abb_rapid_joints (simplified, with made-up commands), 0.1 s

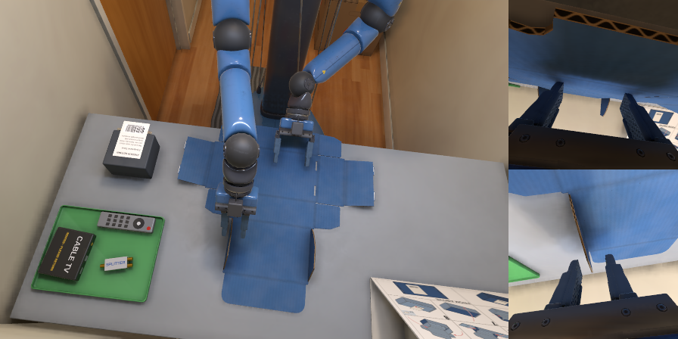R joints -12 30 66 -7 -62 13, 728 -108 92, 58 0 -82, -1 100 0, 36. L joints -41 -10 95 -49 -47 63, 480 30 21, 84 0 -54, 0 100 0, 83. Torso joints 756. Base. Camera 923 -73 896, -41 0 -91, -11 99 5
T_ROB_R: MoveAbsJ [-11.6,30.0,66.4,-7.3,-62.0,12.7], v10, fine, tool0;
T_ROB_R: g_MoveTo 36.0;
T_ROB_L: MoveAbsJ [-40.8,-10.4,95.2,-48.8,-46.8,63.0], v10, fine, tool0;
T_ROB_L: g_MoveTo 83.4;
Set_torso [756.1];
Set_base [0.0,0.0,0.0];

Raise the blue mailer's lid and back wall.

T_ROB_R: MoveAbsJ [-11.0,32.5,59.7,-7.6,-57.9,13.2], v300, fine, tool0;
T_ROB_R: g_MoveTo 30.0;
T_ROB_L: MoveAbsJ [-39.8,-9.9,93.2,-46.6,-46.4,61.7], v150, fine, tool0;
Set_torso [755.0];
